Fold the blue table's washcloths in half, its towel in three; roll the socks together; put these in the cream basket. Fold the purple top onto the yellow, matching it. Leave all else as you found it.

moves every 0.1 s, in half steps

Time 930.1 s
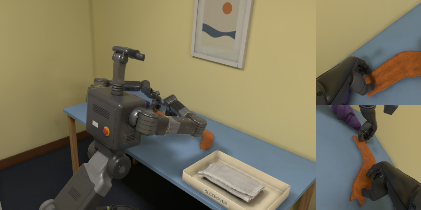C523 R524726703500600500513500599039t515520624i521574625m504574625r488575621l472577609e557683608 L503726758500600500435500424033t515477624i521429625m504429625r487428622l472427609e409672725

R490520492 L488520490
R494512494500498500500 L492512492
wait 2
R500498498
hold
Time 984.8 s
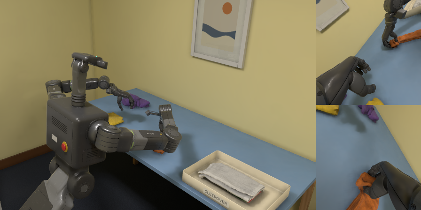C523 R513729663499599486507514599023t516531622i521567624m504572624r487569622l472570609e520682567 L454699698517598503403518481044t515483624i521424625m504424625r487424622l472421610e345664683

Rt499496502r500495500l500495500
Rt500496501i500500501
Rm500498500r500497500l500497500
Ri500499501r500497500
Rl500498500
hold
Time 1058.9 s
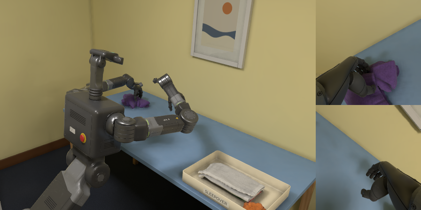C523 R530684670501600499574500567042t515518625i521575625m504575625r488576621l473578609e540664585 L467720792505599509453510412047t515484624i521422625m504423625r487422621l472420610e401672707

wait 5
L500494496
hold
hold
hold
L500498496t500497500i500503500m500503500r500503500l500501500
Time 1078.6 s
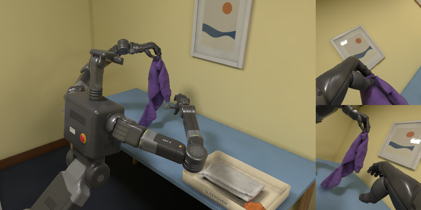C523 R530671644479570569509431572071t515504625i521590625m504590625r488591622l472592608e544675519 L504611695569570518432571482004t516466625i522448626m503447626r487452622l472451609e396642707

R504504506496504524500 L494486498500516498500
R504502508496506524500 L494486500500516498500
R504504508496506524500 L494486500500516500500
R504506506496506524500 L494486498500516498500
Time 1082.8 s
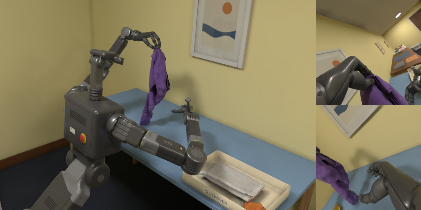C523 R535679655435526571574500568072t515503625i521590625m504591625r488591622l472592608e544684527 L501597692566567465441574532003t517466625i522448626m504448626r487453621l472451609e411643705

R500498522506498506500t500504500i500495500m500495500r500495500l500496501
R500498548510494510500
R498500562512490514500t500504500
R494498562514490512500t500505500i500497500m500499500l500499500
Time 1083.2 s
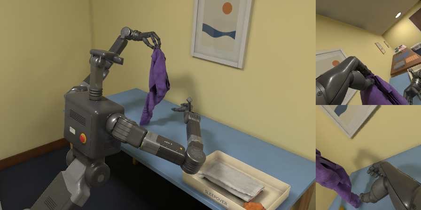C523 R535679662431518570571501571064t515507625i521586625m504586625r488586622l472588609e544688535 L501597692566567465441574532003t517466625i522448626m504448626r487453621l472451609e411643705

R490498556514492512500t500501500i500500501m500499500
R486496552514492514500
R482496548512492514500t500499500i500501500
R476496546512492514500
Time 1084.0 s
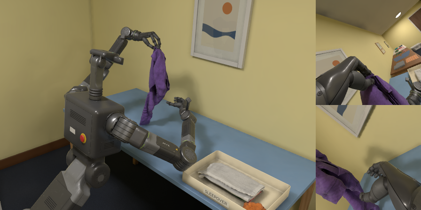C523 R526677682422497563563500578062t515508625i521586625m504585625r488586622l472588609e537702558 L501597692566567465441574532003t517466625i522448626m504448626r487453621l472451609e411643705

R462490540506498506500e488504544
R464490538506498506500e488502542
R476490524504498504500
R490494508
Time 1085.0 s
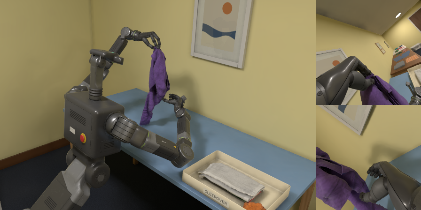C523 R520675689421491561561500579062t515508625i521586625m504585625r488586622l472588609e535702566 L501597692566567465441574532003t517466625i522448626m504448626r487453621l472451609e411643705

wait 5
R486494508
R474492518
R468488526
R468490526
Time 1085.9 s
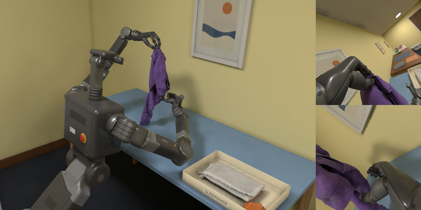C523 R516674692421491561561500579062t515508625i521586625m504585625r488586622l472588609e535701569 L501597692566567465441574532003t517466625i522448626m504448626r487453621l472451609e411643705

R468488524498500502500
R470490522
R480492514500500500500
R492496504
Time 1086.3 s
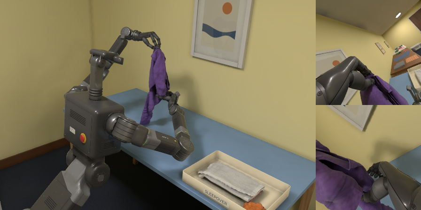C523 R510673697421491561561500579062t515508625i521586625m504585625r488586622l472588609e536697573 L501597692566567465441574532003t517466625i522448626m504448626r487453621l472451609e411643705

hold
hold
hold
Rt500502500i500497500m500497500r500497500l500497500
Rt500504500i500495500m500495500r500495500l500495500
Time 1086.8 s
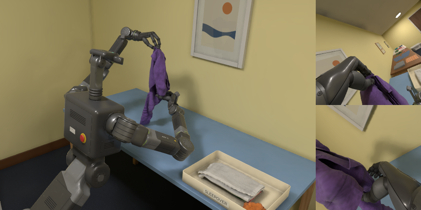C523 R510673697421491561561500579060t515509625i521584625m504584625r488585622l473586609e536697573 L501597692566567465441574532003t517466625i522448626m504448626r487453621l472451609e411643705

Rt500504500i500495500m500495500r500495500l500495500
Rt500504500i500495500m500495500r500495500l500495500
Rt500504500i500495500m500495500r500495500l500495500
Rt500504500i500495500m500495500r500495500l500495500
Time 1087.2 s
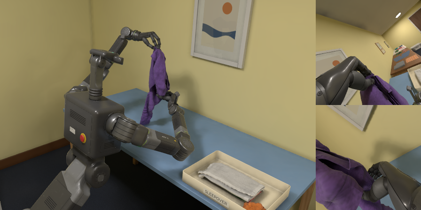C523 R510673697421491561561500579049t515514625i521578625m504577625r488578622l473579609e536697573 L501597692566567465441574532003t517466625i522448626m504448626r487453621l472451609e411643705

Rt500504500i500495500m500495500r500495500l500495500
Rt500504500i500495500m500495500r500495500l500495500
Rt500504500i500495500m500495500r500495500l500495500
Rt500505500i500495500m500495500r500495500l500495500
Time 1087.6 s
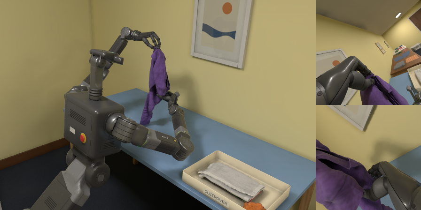C523 R510673697421491561561500579038t515518625i521572625m504571625r488572622l472573609e536697573 L501597692566567465441574532003t517466625i522448626m504448626r487453621l472451609e411643705

Rt500505500i500495500m500495500r500495500l500495500
Rt500505500i500495500m500495500r500495500l500495500
Rt500505500i500495500m500495500r500495500l500495500
Rt500505500i500495500m500495500r500495500l500495500
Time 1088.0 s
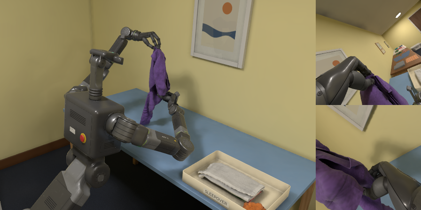C523 R510673697421491561561500579026t515524625i521565625m504565625r488566622l472567609e536697573 L501597692566567465441574532003t517466625i522448626m504448626r487453621l472451609e411643705

Rt500506500i500495500m500495500r500495500l500495500
Rt500506500i500495500m500495500r500495500l500495500
Rt500506500i500495500m500495500r500495500l500495500
Rt499505500i500495500m500495500r500495500l500495500
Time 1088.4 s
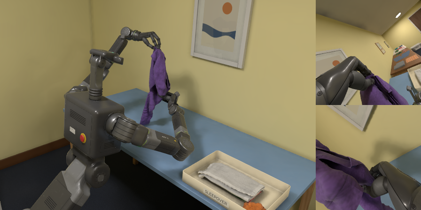C523 R510673697421491561561500579013t516531625i521559625m504559625r488560622l472560609e536697573 L501597692566567465441574532003t517466625i522448626m504448626r487453621l472451609e411643705

Rt499506500i500495500m500495500r500495500l500495500
Rt500506500i500495500m500495500r500495500l500495500
Rt500506500i500494500m500494500r500495500l500495500
Rt500506500i500494500m500494500r500495500l501495500
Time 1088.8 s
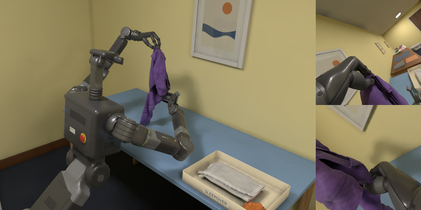C523 R510673697421491561561500579000t515538625i521553626m504552626r488553622l472554609e536697573 L501597692566567465441574532003t517466625i522448626m504448626r487453621l472451609e411643705

Rt500506499i500494499m500494499r500495500l501495500
Rt500508499i500494498m500495499r500495500l500495500
Rt500507499i500496499m500499499r500496500l500497500
Rt502516495i499491497m501496498
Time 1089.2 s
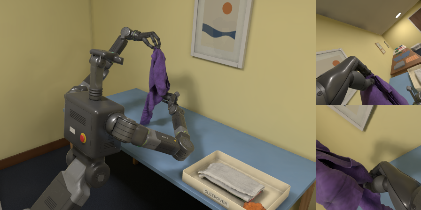C523 R510673697421491561561500579000t514538626i522552626m504551626r488548622l472549609e536697573 L501597692566567465441574532003t517466625i522448626m504448626r487453621l472451609e411643705

Rt503528488i498484494m501492496
Rt505535483i497480491m501489495
Rt505535483
Rm501489494
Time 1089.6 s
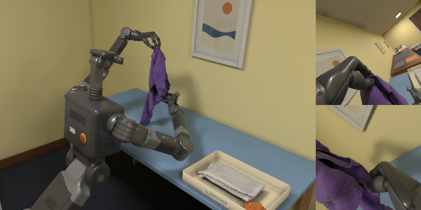C523 R510673697421491561561500579000t514541625i523550626m503550626r488547622l472549609e536697573 L501597692566567465441574532003t517466625i522448626m504448626r487453621l472451609e411643705

Ri496481491
hold
hold
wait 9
R510488484494504490500 L488506512496494506500
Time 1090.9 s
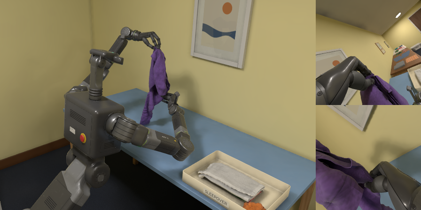C523 R510673697421492561561500579000t513541625i521550626m502550626r488547622l472549609e536697573 L501597693566567465441574531003t517466625i522448626m504448626r487453621l472451609e411643705

R520478468488508482500e550422464 L476516524490488514500e466502508
R530466460486512476500e544430458 L468522532486484518500e456502510
R526470460484512476500 L468522530486484518500
R526468464484512476500 L470522530486484516500
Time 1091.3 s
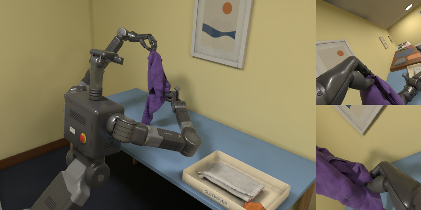C523 R516669690427511567567498574000t513542625i521550626m502550626r488547622l472549609e543686565 L495602699561571465430569518003t517466625i522448626m504448626r487453621l472451609e404644707

R526466466484512474500 L472524530486484516500
R524466466484512474500 L474524528486486518500
R524464466484512476500 L474524524486486518500
R520466468484512476500 L478524520486486518500
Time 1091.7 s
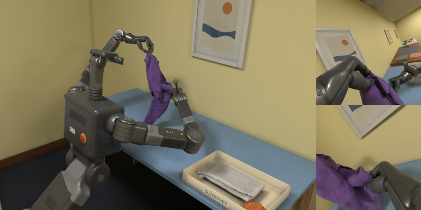C523 R522663684436530571573494568000t513542625i521551626m501550626r488547622l472549609e546679561 L489607705556575464421561503003t516467625i522448626m504448626r487453622l472451609e397645708

R520464472484512476500 L482526518488484518500
R518464474484512476500 L484528516488484518500
R516464476484512474500 L486528512486484518500
R514462476484512474500 L492528508486484518500
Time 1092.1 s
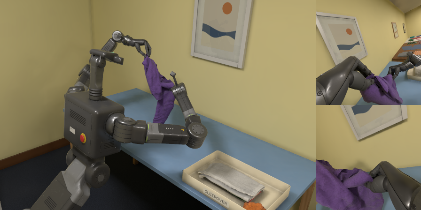C523 R526657680449548571577488563000t513542625i521551626m501550626r488547622l472549609e548670559 L486613709551578463414550489003t516467625i522448626m504448626r487452622l472451609e392646708

R512460478486510474500 L496528504486486516500
R510460480488510474500e504448500 L498528502484488512500
R510462482490510472500 L498530500482490508500e480512502
R508460482490510472500 L500530498480490506500
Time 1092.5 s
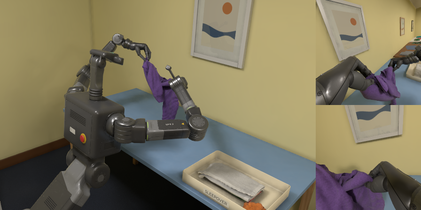C523 R529650676465562570578479558000t513542625i521551626m501550626r488547622l472549609e549660559 L486620709548577457412542476003t516467625i522448626m504448626r487452622l472451609e389648708

R506458480492510472500 L500532500480490504500
R504456480492508470500 L500532500480490504500
R504456480492508470500 L500534502480490506500
R504456480490510472500 L502534500480490506500
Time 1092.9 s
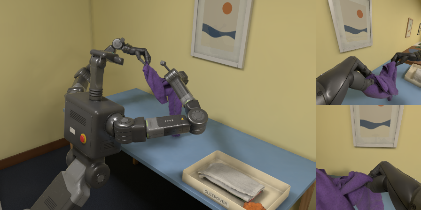C523 R531642672483571568576466555000t513542625i521551626m501550626r488547622l472549609e549652560 L486627710549572450413534465003t515467625i522448626m504448626r487452622l472451609e385652709

R502454480490510472500 L502536500480490506500
R500452482492510472500 L500534500482490506500
R500452482492510470500e490450504 L500534502482490506500
R500452482492510470500 L502536502480490504500
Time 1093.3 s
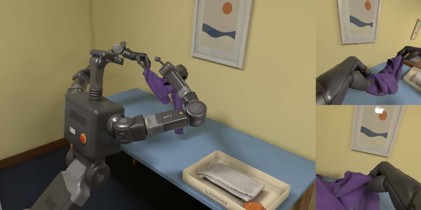C523 R532634669502577564572455552000t513542625i521551626m501550626r488547622l472549609e547643561 L487634710550567444415526454003t515467625i522448626m503448626r487452622l472451609e382655709

R498450482490510472500 L502538502480490506500
R496450486490508472500 L502538500480490506500
R496448486492510472500 L502538502480490506500
R494448486492510470500 L502540502480490506500
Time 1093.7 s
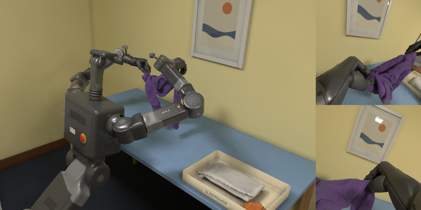C523 R532624667521579558566444551000t513542624i521551626m501550626r488547622l472549609e544633563 L487642711551560439417515446003t515467625i522448626m503447626r487452622l472451609e378659708

R492450488492510472500 L502536502482490504500
R494466492494506482500 L502522500e490502498
L500508498496498502500
hold
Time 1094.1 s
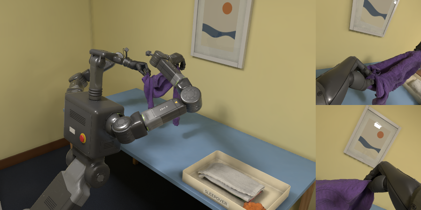C523 R531619666532578554561440551000t513543624i521551626m501550626r488547622l472549609e541627565 L487646711553557437419510442003t515467625i522448626m503447626r487452622l472451609e376660708

hold
R500498496
hold
L500496496
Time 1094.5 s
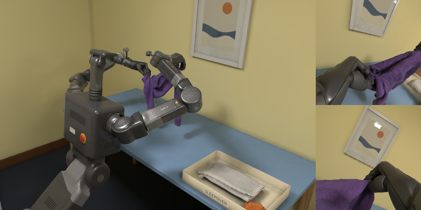C523 R532619666532578554562440551000t513543624i521551626m501550626r488547622l472549609e542627565 L488646711552557436419510442003t515467625i522448626m503447626r487452622l472451609e376660708

R498496494
L502496494
hold
hold
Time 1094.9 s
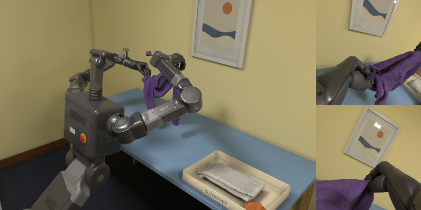C523 R531619665532578554562440551000t513543624i521551626m501550626r488547622l472549609e542627565 L488646711552557436419510442003t515467625i522448626m503447626r487452622l472451609e376660708

hold
hold
hold
hold
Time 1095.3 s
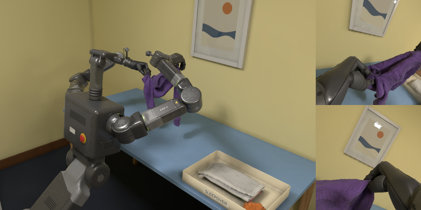C523 R531619665532578554562440551000t513543624i521551626m501550626r488547622l472549609e542627565 L488646711552557436419510442003t515467625i522448626m503447626r487452622l472451609e376660708

hold
hold
hold
hold
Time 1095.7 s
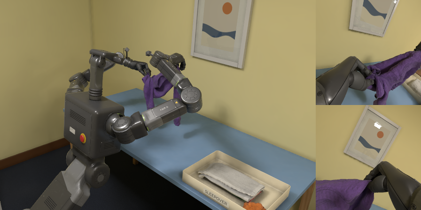C523 R531619665532578554562440551000t513543624i521551626m501550626r488547622l472549609e542627565 L488646711552557436419510442003t515467625i522448626m503447626r487452622l472451609e376660708

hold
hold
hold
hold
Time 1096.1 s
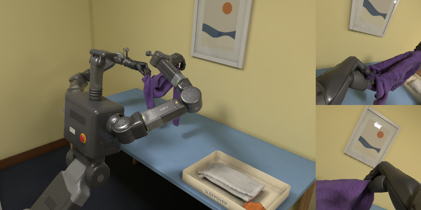C523 R531619665532578554562440551000t513543624i521551626m501550626r488547622l472549609e542627565 L488646711552557436419510442003t515467625i522448626m503447626r487452622l472451609e376660708

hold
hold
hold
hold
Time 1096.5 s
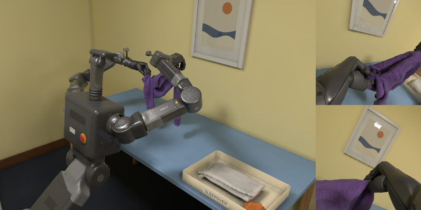C523 R531619665532578554562440551000t513543624i521551626m501550626r488547622l472549609e542627565 L488646711552557436419510442003t515467625i522448626m503447626r487452622l472451609e376660708

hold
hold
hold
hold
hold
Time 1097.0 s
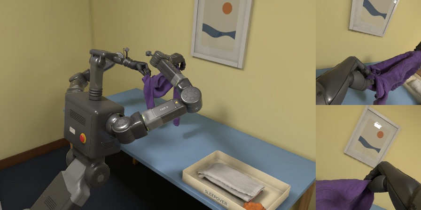C523 R531619665532578554562440551000t513543624i521551626m501550626r488547622l472549609e542627565 L488646711552557436419510442003t515467625i522448626m503447626r487452622l472451609e376660708

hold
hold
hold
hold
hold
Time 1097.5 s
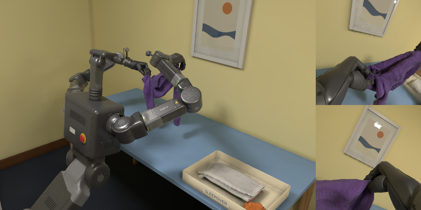C523 R531619665532578554562440551000t513543624i521551626m501550626r488547622l472549609e542627565 L488646711552557436419510442003t515467625i522448626m503447626r487452622l472451609e376660708

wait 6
Lt503471489i498513495m501505497r499496501l499495502
Lt501497498i499492501m500489500r499483502l497483503
Lt500519500i500471501m500470501r498465501l498470502
Lt501527499i500467499m500475499r499467499l501469499
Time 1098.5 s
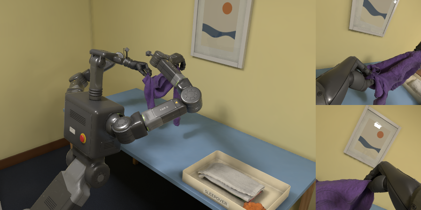C523 R531619665532578554562440551000t513543624i521551626m501550626r488547622l472549609e542627565 L488646711552557437419510442015t515468625i521440628m504435627r486434624l469435612e376660708

Lt501528499i499473497r502480498l503479498
Lt500513499i499487497m501491498r502493498l503489498
Lt500503499i499496499
Lt500499500m500496500
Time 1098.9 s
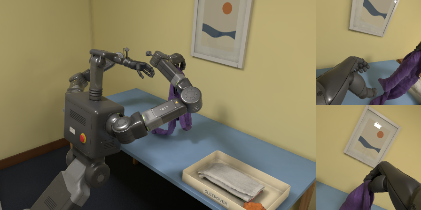C523 R532619665532578554562440551000t512543624i521551626m501550626r488547622l472549609e542627565 L488646711552557437419510442063t515493624i521414625m504415625r487414622l472412610e376660708

Ll500498499
hold
hold
hold
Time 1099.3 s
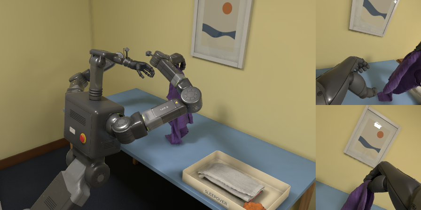C523 R532619665532578554562440551000t512543624i521551626m501550626r488547622l472549609e542627565 L488646711552557437419510442063t515492624i521414625m504414626r487414622l473413610e376660708

Ll499498499
hold
hold
R498482496500500492500 L490506504490500496500
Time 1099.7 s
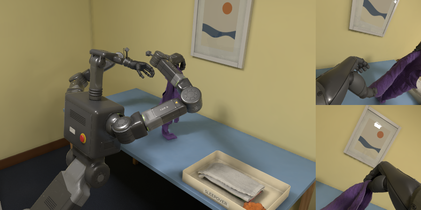C523 R531619665532578554562440551000t513543624i521551626m501550626r488547622l472549609e542627565 L488646711552557437419510442063t515492624i521414625m504414626r487414622l473415610e376660708

R498464496502500486500 L478516512482498492500
R496454498502500482500 L472522520476498490500
R496454498502502482500e488474500 L470520520476500490500
R498454496500502482500 L474520518476500492500
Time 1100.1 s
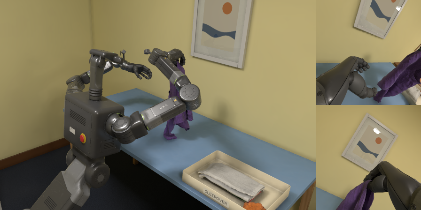C523 R531611665540573555555433550000t512543624i521551626m501550626r488547622l472549609e540624566 L483650714556544430420506440063t515492624i521414625m504414626r487414622l473415610e371665707

R500454496500502482500 L474520518476500492500
R498456496502500482500 L474520516476500492500
R498460496502500484500 L476520516478498492500
R500472496502502490500 L484512510486498494500
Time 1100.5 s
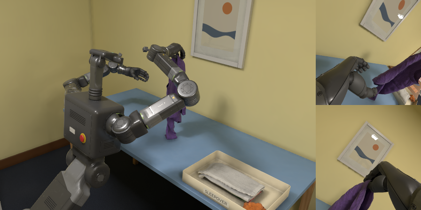C523 R531603665549568555547427549000t512543624i521551626m501550626r488547622l472549609e538620566 L478654718558529424420501439063t515492624i521414625m504414626r487414622l473415610e366669705

R500486496
R500496496500500498500
hold
hold
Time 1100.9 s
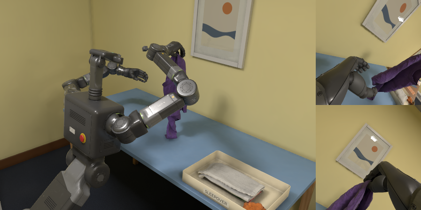C523 R531601665551567555545426549000t512543624i521551626m501551626r488547622l472549609e537619566 L477654719559526423421500439063t515492624i521414625m504414626r487414622l473415610e365670704

R500498496
hold
R502500496
hold
